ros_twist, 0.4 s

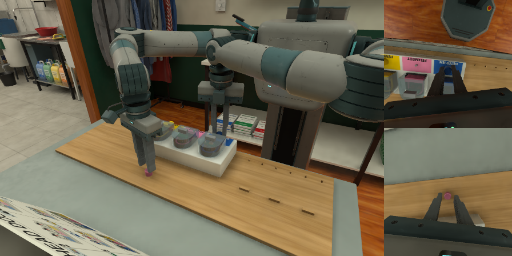R 633 -240 901, 0 0 -100, -14 -99 0, 34. L 419 -118 941, -1 0 -100, -37 93 1, 21. Camera 971 186 1327, -69 -52 -50, -59 81 -3

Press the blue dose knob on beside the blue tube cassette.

right_twist: {linear: {x: 0.000, y: 0.000, z: 0.000}, angular: {x: 0.00, y: 0.00, z: 0.00}}
right_gripper: {position: 0.034}
left_twist: {linear: {x: -0.002, y: 0.002, z: -0.024}, angular: {x: 0.00, y: 0.00, z: 0.00}}
left_gripper: {position: 0.012}
